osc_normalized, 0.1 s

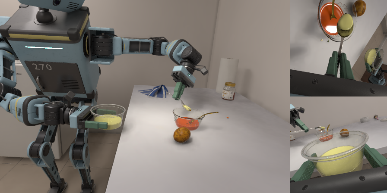R 459 351 791, 11 99 0, 99 -11 0, 103. L 313 613 846, 52 -33 -79, 43 -70 57, 7. Camera 1107 474 1074, -96 1 -28, -1 100 5

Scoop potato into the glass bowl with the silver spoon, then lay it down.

[0.000, 0.000, 0.000, 0.000, 0.000, 0.000, -0.77, 0.006, 0.004, 0.003, -0.242, 0.011, 0.068, 0.99]
